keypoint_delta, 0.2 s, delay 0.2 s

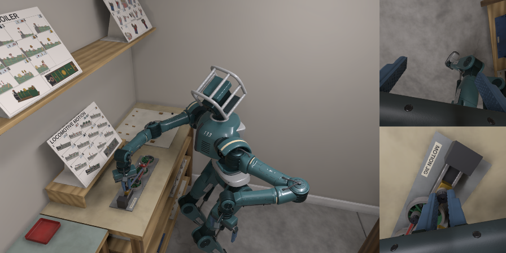R -303 1024 1007, 0 100 0, -88 0 -47, 16. L 178 1074 788, 0 100 0, -72 0 69, 110. Base. Camera 1107, 1 54 84, 100 -2 0

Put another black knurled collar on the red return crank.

R500500500513500507487500493 B500500500
